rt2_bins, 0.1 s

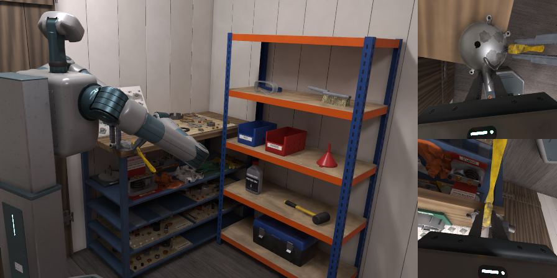R 564 78 886, 9 70 -71, -99 12 0, 21. L 500 165 887, 0 1 -100, 4 -100 -1, 26. Base. Camera -823 -1152 1470, 84 47 -28, 50 -86 4

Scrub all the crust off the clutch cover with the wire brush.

0 128 129 128 128 128 128 254 128 128 128 128 129 130 253 128 128 128
